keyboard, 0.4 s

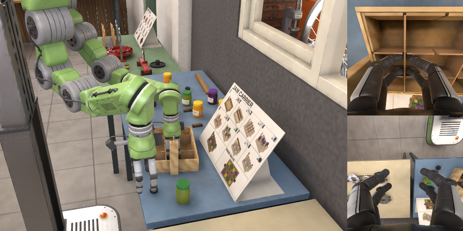R -86 601 737, 0 100 0, -23 0 97, 66, tips 18 -41 147, 18 41 147, -18 41 147, -18 -41 147. L -7 793 1133, 4 100 -2, -5 2 100, 0, tips 19 7 146, 18 -9 146, -18 -9 147, -18 8 147. Base. Camera 841, 0 48 88, 100 1 0

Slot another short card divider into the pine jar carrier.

R> x1 L> r25 j1 z23 thumb 0 15 0 index 0 -15 0 middle 0 -15 -1 ring 0 16 -1
